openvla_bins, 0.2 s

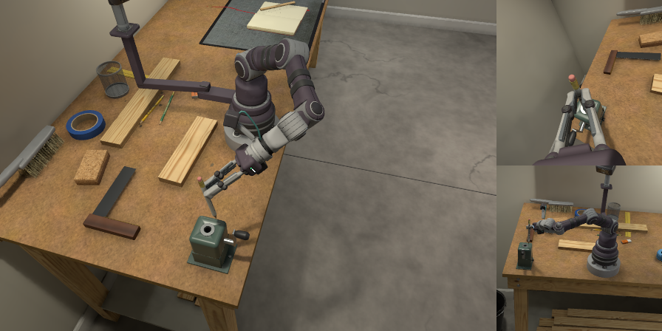R -69 41 640, -78 58 23, -29 -66 69, 8. Camera 1646, -2 -64 -77

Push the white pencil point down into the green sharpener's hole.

125 135 124 132 110 130 0
